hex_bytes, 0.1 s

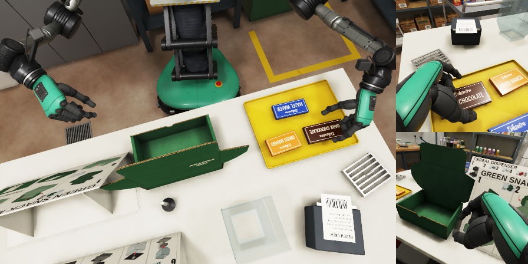R -334 578 276, 58 81 -3, 34 -27 -90, 12, tips 16 27 124, 16 66 125, 6 43 73, -10 40 66, -22 39 59. L 353 721 263, -56 82 -10, -20 -2 98, 51, tips 15 -2 125, 15 -92 125, 6 -44 74, -10 -41 66, -21 -39 59. Base. Camera 1635, -7 94 33, 100 8 0

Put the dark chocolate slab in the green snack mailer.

800800800800800800D377F97DB8057FA8268068008008008008008008008008007E37F881E8008008007BA7FF7EE8017FF80D800800800800800800800800800800800800800
